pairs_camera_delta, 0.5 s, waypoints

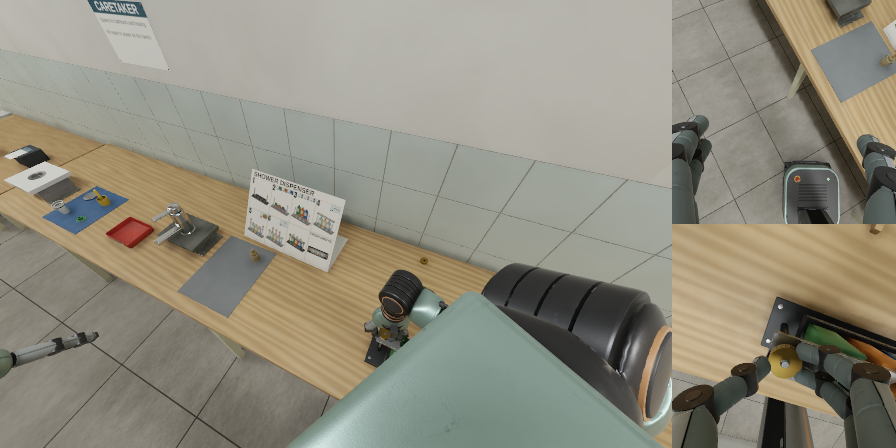R 134 299 684, 0 68 73, 100 2 -2, 20, tips 0 -20 145, 12 18 146, -12 16 146. L -505 237 421, -20 34 92, 82 -45 34, 126, tips 0 75 145, 12 -74 147, -12 -74 147. Base. Head -35 47. Camera 1677, 0 -68 -73

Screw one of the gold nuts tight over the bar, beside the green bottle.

R: position x=-1 y=-2 z=+1 rotation rx=+0.1 ry=+15.4 rz=+16.9 grip=-15 thumb thumb_x=+0 thumb_y=+23 thumb_z=-11 index index_x=+0 index_y=-19 index_z=-8 middle middle_x=+0 middle_y=-18 middle_z=-7 | L: position x=+0 y=+0 z=+0 rotation rx=+0.0 ry=+0.0 rz=+0.0 | base forward=+0 left=+0 turn_left=+0.0
